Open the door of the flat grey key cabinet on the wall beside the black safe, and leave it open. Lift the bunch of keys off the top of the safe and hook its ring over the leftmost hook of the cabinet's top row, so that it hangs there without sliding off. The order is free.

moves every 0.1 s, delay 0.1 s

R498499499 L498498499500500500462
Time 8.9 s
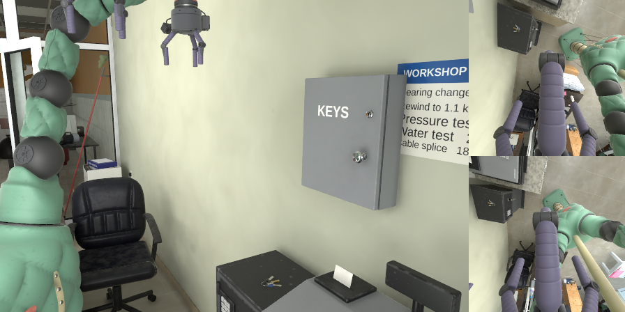C510 R438472422500600500474500404102e373451379 L467481500500600500474500403102e385453501

L503501498498497498500
L512506496494492495500
L522513494489487491500
L530517492485483488500
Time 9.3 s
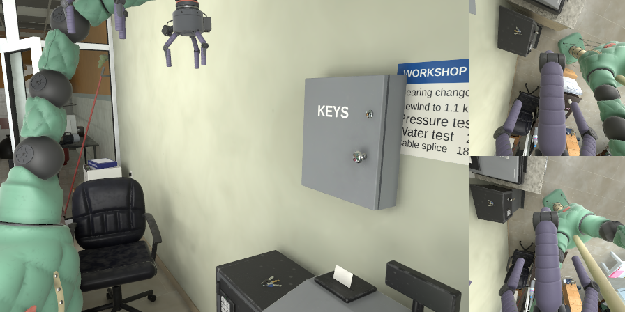C510 R438473422500600500474500404102e373451379 L469483500503600496479497402102e385453501

L534519492483482487500
L536518492482481486500
L536518492481482487500
L536517492481482487500
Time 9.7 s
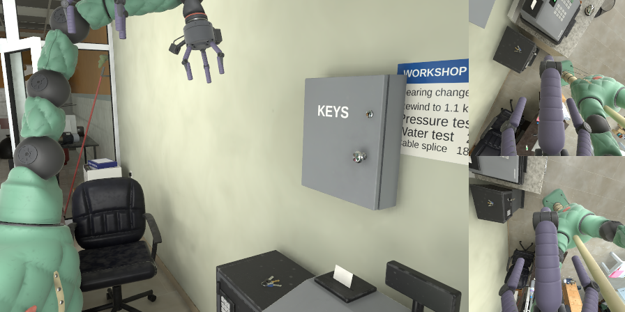C510 R438473422500600500474500404102e373451379 L482490497521595478499478402078e385453502

L535517492480482488500
L535516492479481489500
L533516491478481491500
L533516490477481493500
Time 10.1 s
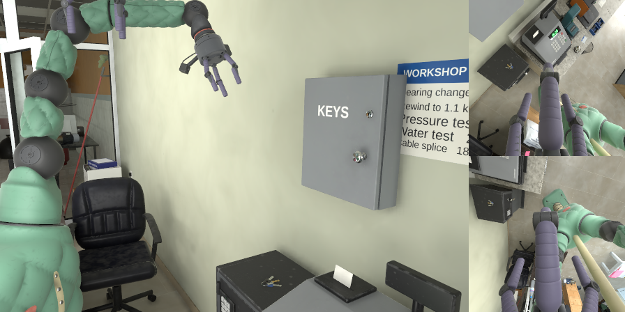C510 R438473422500600500474500404102e373451379 L495497495539584463515454412064e385454502

L532515489476480494500
L533515489476479496500
L533515490476478497500
L534515490476478497500
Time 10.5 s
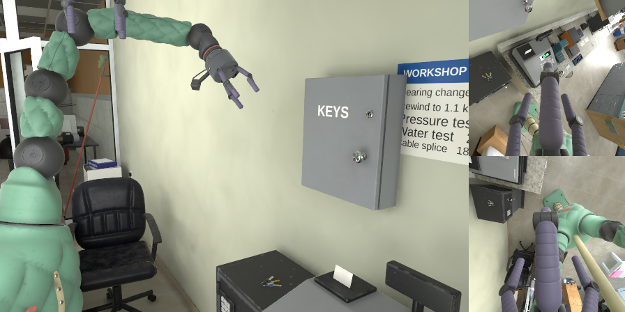C510 R438473422500600500474500404102e373451379 L507503491554569452531431435064e388455503

L536516491477477498500
L537516492478475498500
L539517492481474499500
L540519491484472499500
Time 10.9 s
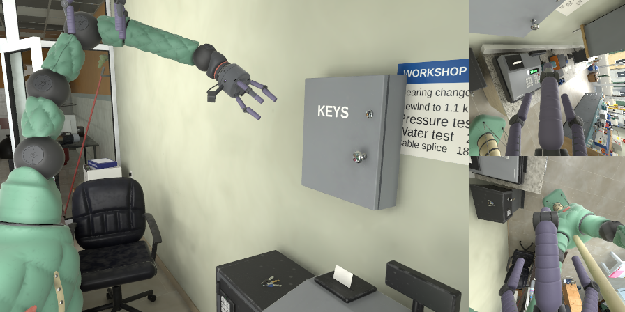C510 R438473422500600500474500404102e373451379 L521509489570554453543416467064e393457504

L539519490487472499500
L537519488490473498500
L534518488493474498500
L532517487496475498500
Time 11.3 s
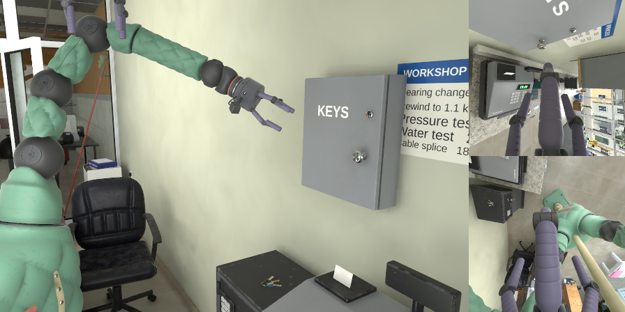C510 R438473422500600500474500404102e373451379 L535517486583547470548413496064e400459503

L531516486499475497500
L531516485501476496500
L533518484502476495500
L536520484503476494500
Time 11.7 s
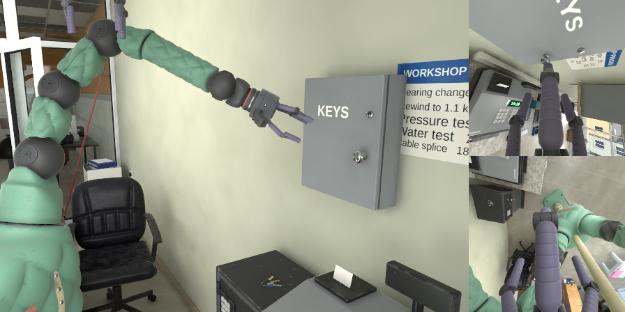C510 R438473422500600500474500404102e373451379 L547523482590544496544411512064e411462499

L538522485501476493500
L538523486498475490500
L534522487494476487500
L529519488490476485500
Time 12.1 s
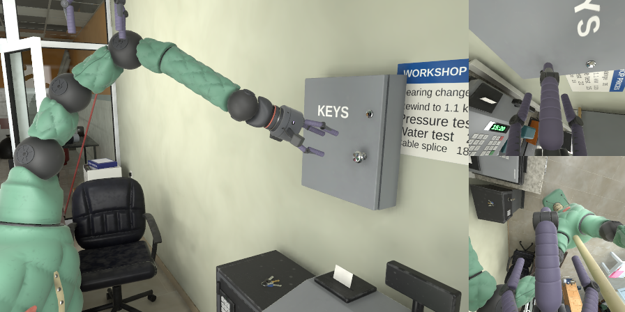C510 R438473422500600500474500404102e373451379 L561532478590537523531408524064e428471489

R497498499 L524516491487478483500
L521513492485479481500
L522513498486482481500
L527511505489486484500
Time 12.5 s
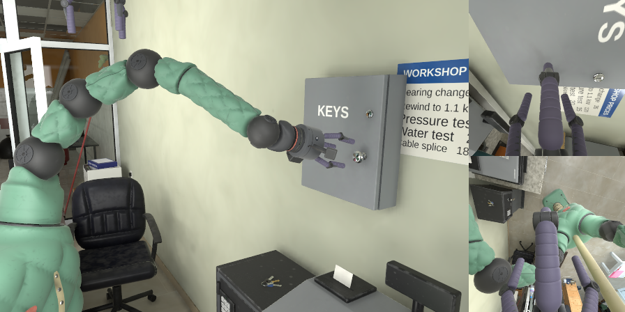C510 R438472422500600500474500404102e372451379 L571539475587524542504410544064e442484479

L530509511493492489500
L529506514
L520503511499499498500
L509499507
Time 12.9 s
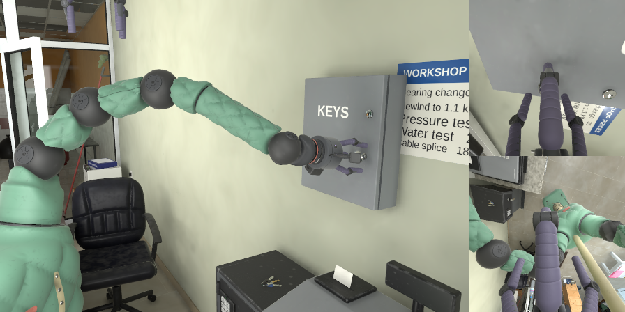C510 R439472422500600500474500404102e372451379 L582543479585517549488415551064e451497474

L501497501
hold
hold
hold
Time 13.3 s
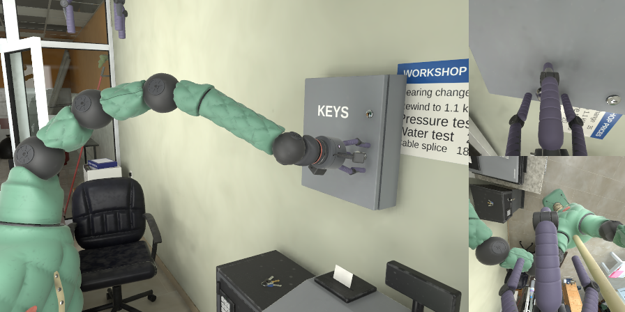C510 R438472422500600500474500404102e372451379 L583543480585517549488415551064e453500474

hold
hold
L497496499
hold
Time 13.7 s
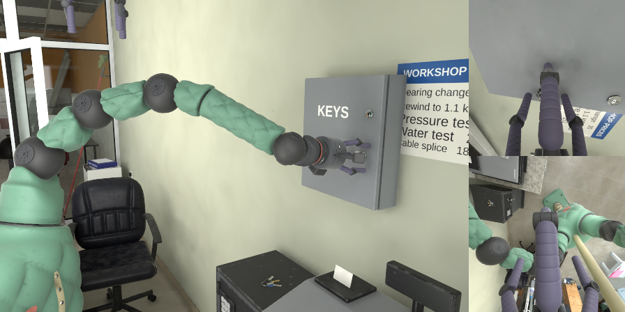C510 R438472422500600500474500404102e372451379 L583543480585517549488415551064e453500474

hold
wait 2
L498498499500500500460
L498497499500500500460
L498497499500500500460
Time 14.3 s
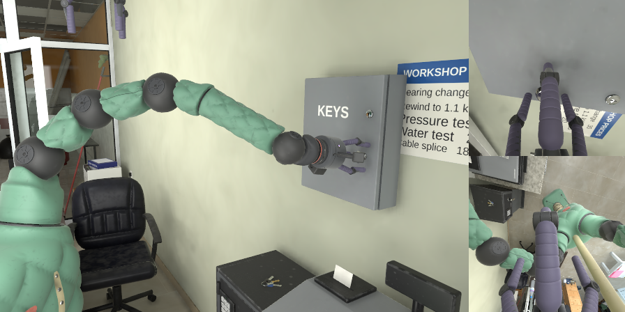C510 R438472422500600500474500404102e372451379 L583542480585517549488415551064e453499474

hold
hold
L498498499500500500460
L498495501500500499464
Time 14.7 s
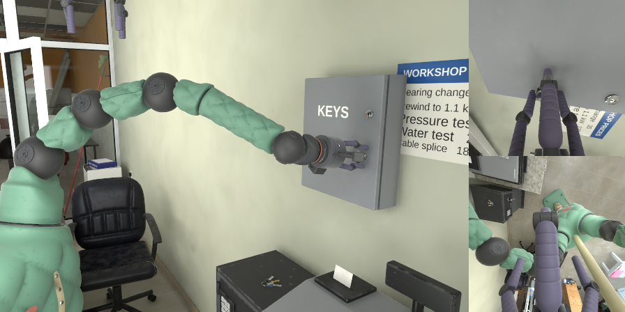C510 R438472422500600500474500404102e372451379 L583543479585518549489415551036e453499474

hold
L497495500
L491495497500502500500
L484494492500505500500
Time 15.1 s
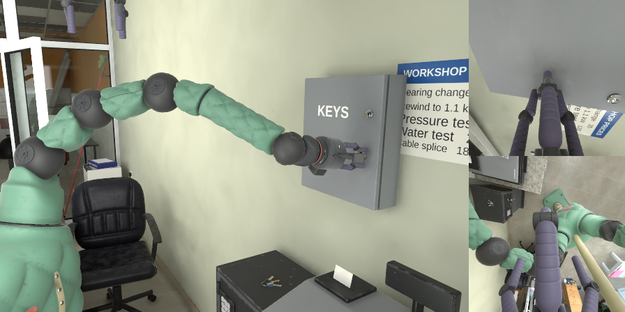C510 R438472422500600500474500404102e372451379 L583543479586518549489415551035e452499474

L473494488500509500500
L461494485500512500500
L451494485500515500500
L446494488499517501500
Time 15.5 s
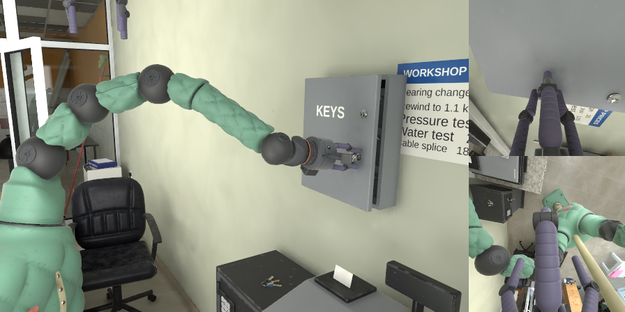C510 R439473422499600500474500404102e372451379 L577543477590517540493414551035e447492478

L442493493499519501500
L440493498499520501500
L439493503499519501500
L440493507499518500500
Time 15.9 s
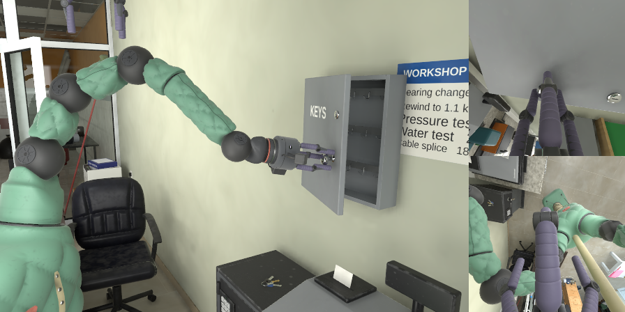C510 R438472422500600500474500404102e372451379 L557543473597517517506414551034e431480488

L445493510499516500500
L450493513499515500500
L455493515500513500500
L458493517500512499500
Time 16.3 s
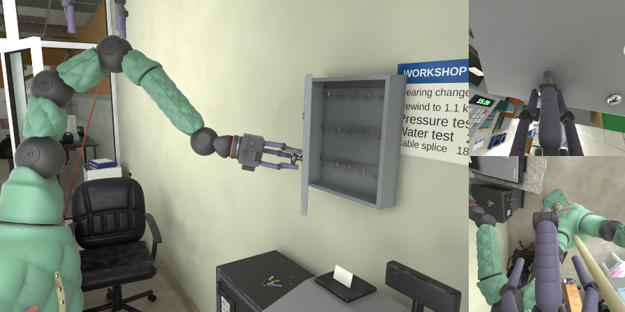C510 R438472422500600500474500404102e372451379 L537543476598518492520415549034e414473497

L460493518500511499500
L462493520500512499500
L463493522500512499500
L464493524499512499500
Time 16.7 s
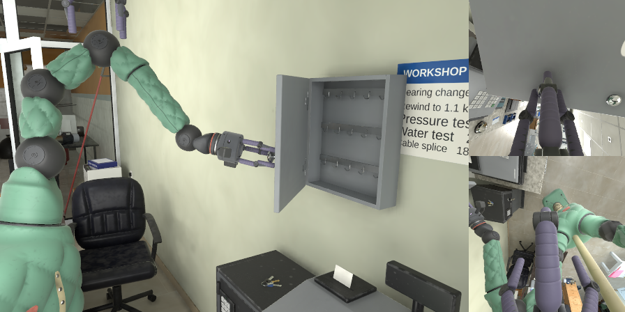C510 R439472422500600500474500404102e372451379 L524543482595518475528415544034e404468503

L465493528499513499500
L465493531500514499500
L465493536500515499500
L465493542500516499500
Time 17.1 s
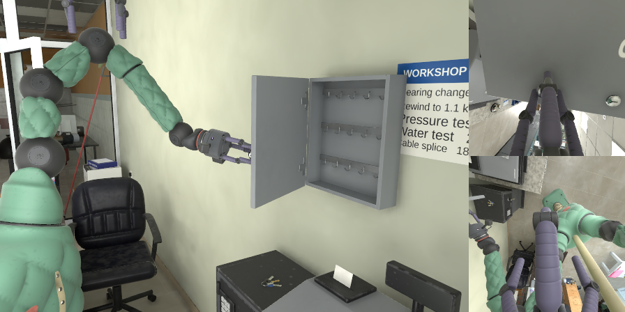C510 R439472422500600500474500404102e372451379 L511543492588518457536415538034e399466508

L466493546499517499500
L469493548499517499500
L476494543499514499500
L482494535499511499500
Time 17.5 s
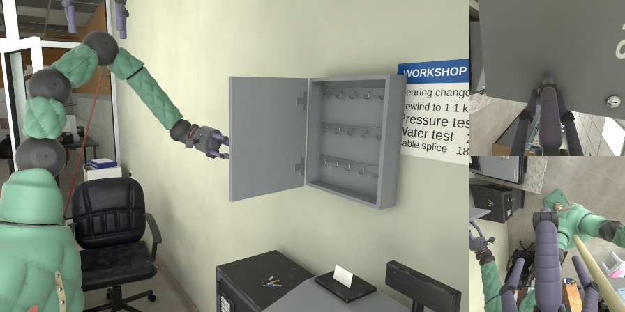C510 R439472422500600500474500404102e372451379 L500543507576518438544415529034e400468515

L489494522499506499500
L493494510
hold
hold
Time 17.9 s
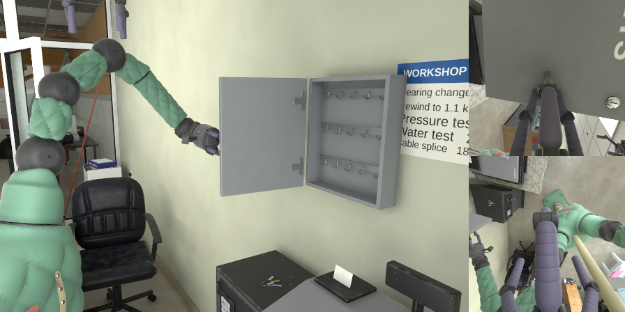C510 R439472422500600500474500404102e372451379 L496543517568518429548415523034e402472521

hold
L497494500499498499515
hold
hold
hold
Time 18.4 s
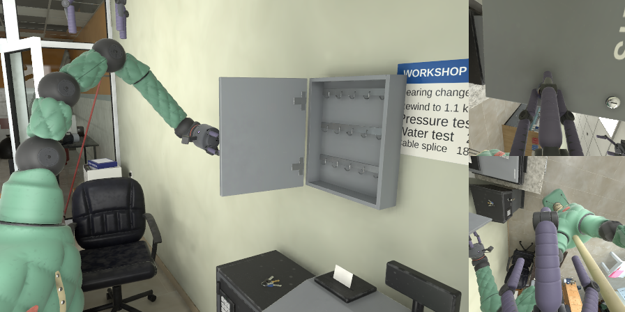C510 R439472422500600500474500404102e372451379 L496543517568518429547415523034e402472521

L497495500
hold
L500501500
L494499506
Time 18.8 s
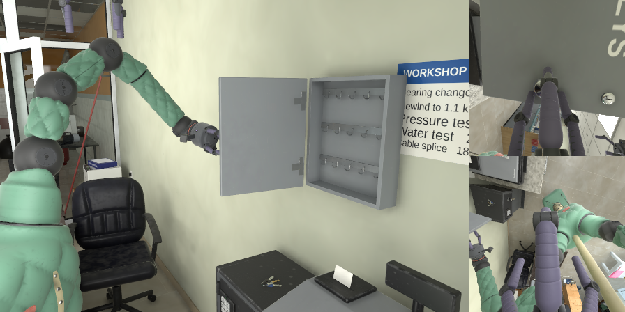C510 R437472422500600500474500404102e372451379 L495541517569517430546415524049e402471520

L486497514501499501500
L478498520503496503500
L476502523506492506500
L480505520507489507500
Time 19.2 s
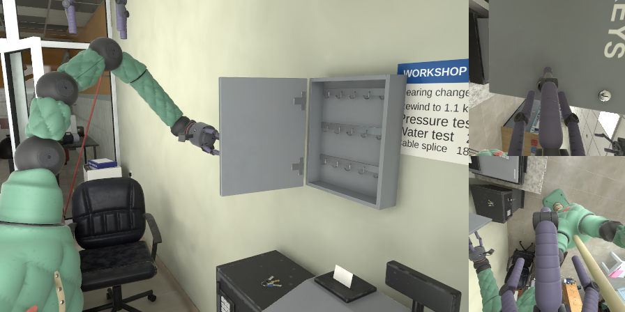C510 R439473422500600500474500404102e373451379 L492541521570519431547415524049e400470521

L485506516507490508500
L492504509505493506500
hold
L498499501
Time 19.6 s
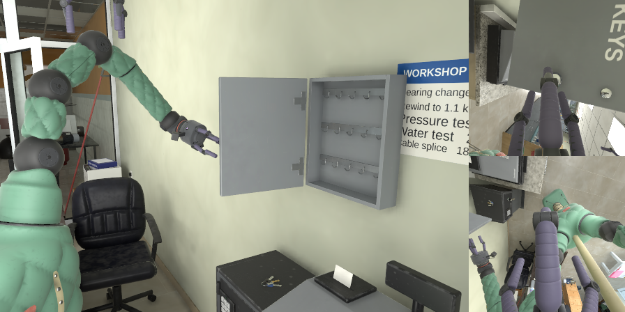C510 R438472422500600500474500404102e373451379 L486544528575530441552418524049e394466517

hold
hold
hold
hold
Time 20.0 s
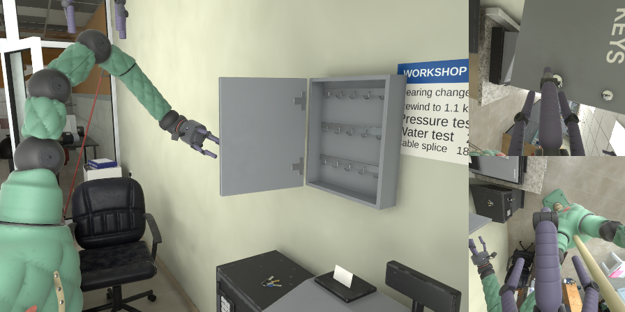C510 R438472422500600500474500404102e373451379 L486544528575532442552418524049e394466517

hold
L499498498
hold
hold
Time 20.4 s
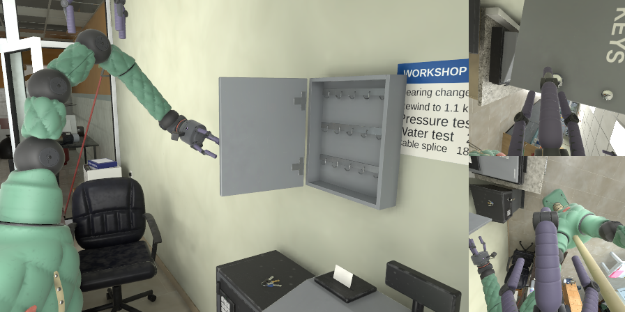C510 R438472422500600500474500404102e373451379 L486544528575532442552418523049e394466517

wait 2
R498500499 L498499499
R498503499e501505501 L498502499e501507500
R498507499e501509501 L498507499e501511500
R498511498e501514501 L498511499e501515500
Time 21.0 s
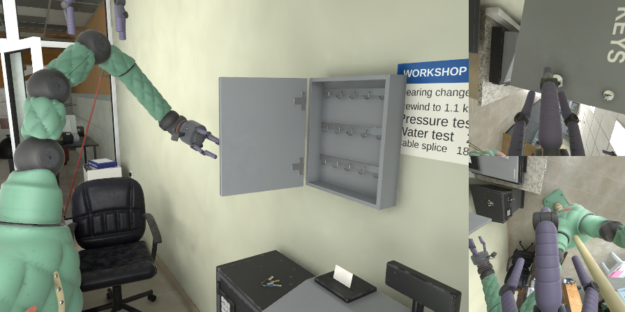C510 R438473422500600500474500404102e373451379 L486545528575531442552418523049e394466517

R498515498e501516501 L498514499e501517502
R498518499e501519500 L498517499e501520502
R498522499e501523501 L498521499e501525502
R498526500e501526501 L499526499e502528502
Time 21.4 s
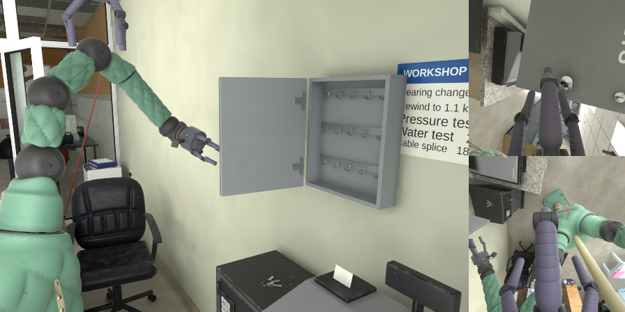C510 R438479422500600500474500404102e372456379 L486551528575531442552418523049e394472517

R498529499e500527500 L499528499e503529503
R498527499e500525499 L498527499e503528503
R498526498e500525500 L498526499e502528502
R498522499e502525501 L498522499e501526501
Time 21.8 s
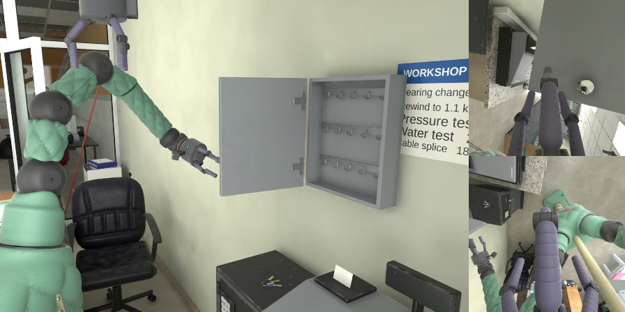C510 R438490422500600500474500404102e372465379 L486561528575531442552418523049e394481517

R498523499e501526501 L498522499e501526501
R498524499e502526501 L498523499e501526501
R498527499e501527501 L498526499e502528502
R498524499e501527501 L499524499e501527501
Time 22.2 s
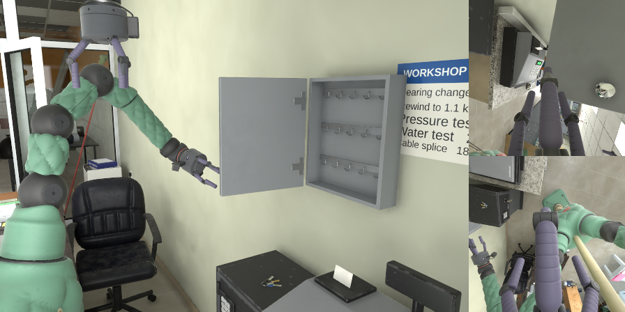C510 R438499422500600500474500404102e372474379 L486570528575531442552418523049e394490517

R498524499e501527501 L499524499e501528501
R498524499e501527501 L499524499e501528501
R498526499e501528501 L498525499e501529501
R498527499e501528501 L498526499e501529501
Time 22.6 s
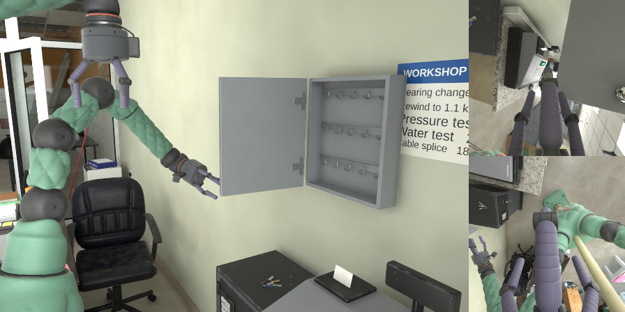C510 R438508422500600500474500404102e372483379 L486580528575531442552418523049e394500517

R498526499e501528501 L498524499e501528501
R498526499e501528501 L498525499e502528502
R498524499e501527501 L498524499e501527501
R498523499e501527501 L499524499e501527501
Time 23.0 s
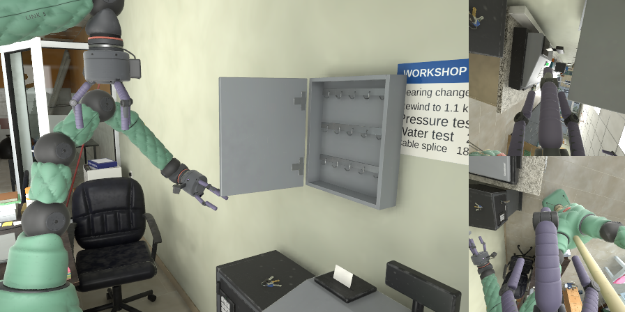C510 R438518422500600500474500404102e372493379 L486589528575531442552418523049e394510517

R498524499e501527501 L499524499e501528501
R498527499e501528501 L499526499e502529502
R498526499e501528501 L498525499e501528501
R498526499e501527501 L498525499e501528501
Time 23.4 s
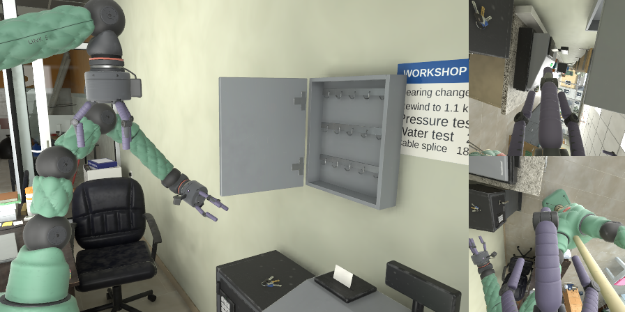C510 R438528422500600500474500404102e372503379 L486599528575531442552418523049e394519517

R498524498e501526501 L498523499e501527501
R498523498e501525501 L499522499e501526501
R499522499e502524501 L499521500e501525501
R499523499e502525501 L499523499e501526502
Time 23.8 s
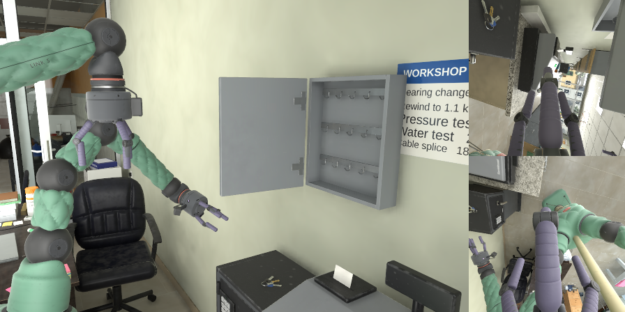C510 R438536422500600500474500404102e372512379 L486608528575531442552418523049e394528517

R499525500e502527501 L498525499e501527502
R498526499e501528501 L499527499e501529502
R498526499e501528501 L498525499e501529501
R498526499e501528501 L499525499e501529501
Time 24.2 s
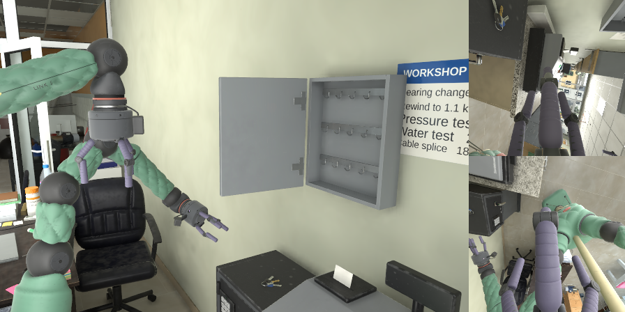C510 R438546422500600500474500404102e372521379 L486618528575531442552418524049e394537517

R498526499e501528501 L498524499e501528501
R498525499e501528501 L499525500e501528501
R498525499e501528501 L499525500e501528501
R498526499e501528501 L499526499e501529501
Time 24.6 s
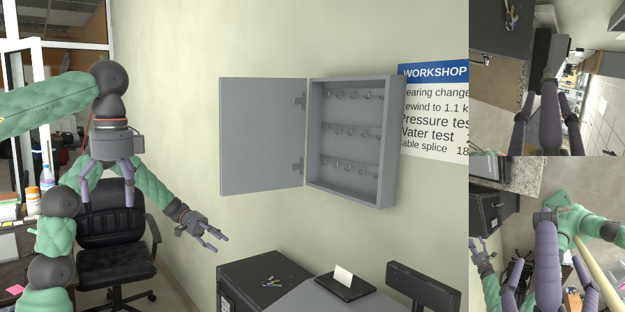C510 R438556422500600500474500404102e372531379 L486627528575531442552418523049e394547517

R498526499e501528501 L498525499e501529501
R499526499e501527501 L498525499e501528501
R499523499e501525501 L499522500e501526501
R499521499e502524501 L499520499e501524501
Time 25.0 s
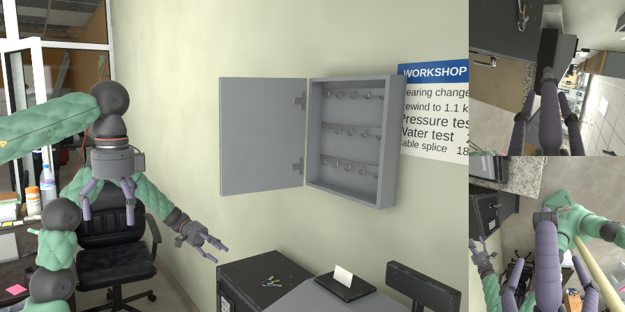C510 R438565422500600500474500404102e372541379 L486637528575531442552418523049e394557517

R498517499e503525503 L499516499e499523499
R498514499e503521503 L499513499e499519499
R498509499e502514502 L499508499e500514499
Re501507501 L498504499
